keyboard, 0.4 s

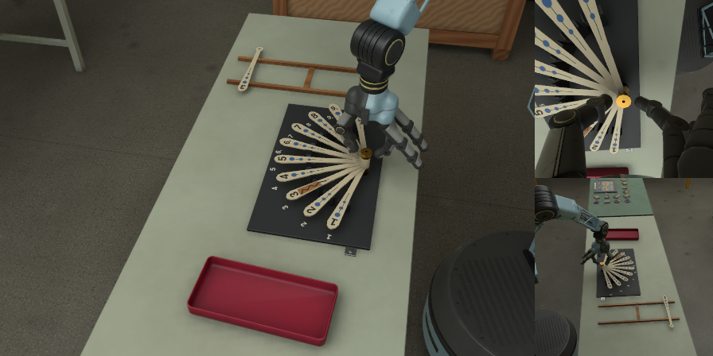R 200 927 1006, 1 100 -1, 93 -1 -36, 37, tips 0 -32 176, 30 124 157, 0 29 178, -30 124 157. Camera 1008, -2 71 70, 100 4 0

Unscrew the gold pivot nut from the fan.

> e43 x5 thumb 0 1 1 middle 0 -1 0
